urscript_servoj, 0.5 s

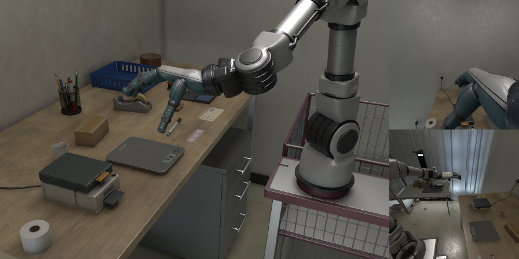R joints 40 2 20 116 92 -55 -32, 723 -453 1236, 47 -54 -70, -33 -84 43, 96, tips 15 -12 123, 21 106 124, 4 106 125, -13 107 122. Camera 1393 -60 1579, -82 -35 -45, -39 92 1
servoj([0.6999, 0.0343, 0.3467, 2.0179, 1.6069, -0.9686, -0.5498])
rq_move(0)
set_thumb([0.015, -0.012, 0.123])
set_index([0.021, 0.106, 0.124])
set_middle([0.004, 0.106, 0.125])
set_ring([-0.013, 0.107, 0.122])

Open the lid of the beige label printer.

servoj([0.7220, 0.3024, 0.0793, 1.9493, 1.3876, -0.8333, -0.7270])
